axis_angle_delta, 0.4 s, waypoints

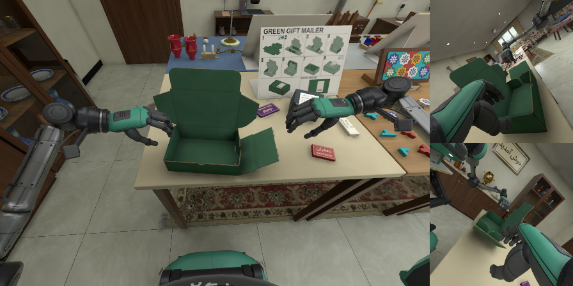R 463 -285 924, 3 44 -90, 6 90 44, 57, tips 15 10 124, 21 83 125, 4 83 125, -12 83 121, -28 86 109. L 463 138 918, 13 -48 -87, -21 84 -49, 43, tips 15 -19 124, 21 -76 125, 4 -78 125, -12 -78 122, -27 -80 109. Base. Head -3 43. Camera 140 -5 1281, 63 -4 -77, -5 -100 1

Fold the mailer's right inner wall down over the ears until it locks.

right position: 0.0 0.0 0.0; rotation: 1.00 -0.03 0.01 0.5; gripper: 5.8; thumb: 0.0 0.0 0.0; index: 0.0 -0.1 0.0; middle: 0.0 0.0 0.0; ring: 0.0 0.0 0.0; little: 0.0 0.0 0.0
left position: 1.5 -9.8 -1.9; rotation: 0.93 0.30 0.20 26.8; gripper: 4.0; thumb: 0.0 0.0 0.0; index: 0.0 0.1 0.0; middle: 0.0 0.3 0.0; ring: 0.0 0.2 0.0; little: 0.0 0.2 0.0
base: 0.0 0.0 0.0
head: 0.1 0.1
